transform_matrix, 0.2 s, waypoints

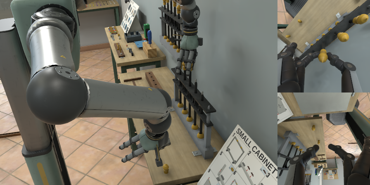R 318 -299 997, 1 51 -86, -100 1 -1, 24, tips 0 -22 145, 23 102 129, 0 20 147, -23 103 129. L 592 49 1129, 1 0 -100, 71 71 0, 14, tips 0 15 143, 23 -78 145, 0 -17 146, -23 -78 145. Base. Camera 178 -1009 1618, 14 87 -48, 98 -20 -8
right matrix: -0.004 -1.000 0.010 0.318 -0.862 0.009 0.506 -0.299 -0.506 -0.007 -0.862 0.997; gripper: 0.024; thumb: 0.000 -0.022 0.145; index: 0.023 0.102 0.129; middle: 0.000 0.020 0.147; ring: -0.023 0.103 0.129
left matrix: -0.708 0.707 0.009 0.592 0.707 0.708 -0.004 0.049 -0.009 0.004 -1.000 1.129; gripper: 0.014; thumb: 0.000 0.015 0.143; index: 0.023 -0.078 0.145; middle: 0.000 -0.017 0.146; ring: -0.023 -0.078 0.145
base: 0.000 0.000 0.000

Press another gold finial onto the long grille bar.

right matrix: -0.003 -1.000 0.012 0.319 -0.863 0.008 0.505 -0.299 -0.505 -0.009 -0.863 0.998; thumb: 0.000 -0.023 0.145; middle: 0.000 0.019 0.146
left matrix: -0.706 0.708 0.002 0.592 0.708 0.706 0.005 0.049 0.002 0.005 -1.000 1.129; gripper: 0.015; thumb: 0.000 0.016 0.143; index: 0.023 -0.079 0.144; middle: 0.000 -0.018 0.146; ring: -0.023 -0.079 0.144
